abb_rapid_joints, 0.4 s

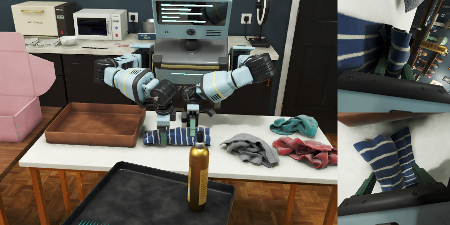R joints 135 20 -97 81 114 -97 -31, 520 -84 841, -30 -1 -95, -95 -5 30, 91. L joints 144 9 -118 124 38 -93 36, 530 28 833, 88 5 -48, 48 2 88, 32. Torso joints 261. Base. Camera 1674 38 1477, -90 -8 -43, -9 100 1
T_ROB_R: MoveAbsJ [135.2,19.7,-96.6,81.2,114.5,-97.0,-31.3], vmax, fine, tool0;
T_ROB_R: g_MoveTo 91.3;
T_ROB_L: MoveAbsJ [143.9,9.3,-117.8,123.8,37.9,-92.9,36.5], vmax, fine, tool0;
T_ROB_L: g_MoveTo 31.8;
Set_torso [260.6];
Set_base [0.0,0.0,0.0];

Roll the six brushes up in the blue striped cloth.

T_ROB_R: MoveAbsJ [134.1,18.3,-96.4,77.5,116.4,-99.7,-33.0], vmax, fine, tool0;
T_ROB_L: MoveAbsJ [143.9,9.3,-117.8,123.8,37.9,-92.9,36.6], vmax, fine, tool0;
T_ROB_L: g_MoveTo 30.5;
